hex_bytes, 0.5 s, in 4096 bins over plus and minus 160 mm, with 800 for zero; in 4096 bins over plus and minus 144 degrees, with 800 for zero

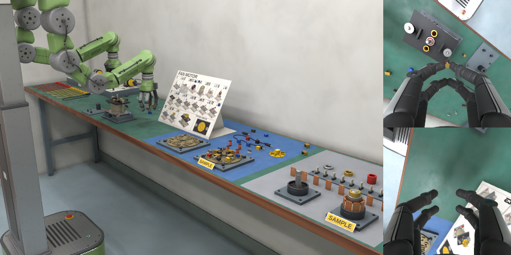R -229 533 2016, -1 100 1, 42 0 91, 33, tips 19 -25 146, 18 25 146, -18 25 147, -18 -25 147. L -444 459 2266, -1 100 0, -94 -1 34, 4, tips 19 10 146, 18 -10 146, -18 -4 145, -18 6 145. Base. Camera 641, 0 30 95, 100 2 0

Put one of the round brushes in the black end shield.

7FB8008037FE7FC801BBE8008008008008008008008008008008008008B25719837FF80283CFFF800800800800800800800800800800800800800800800
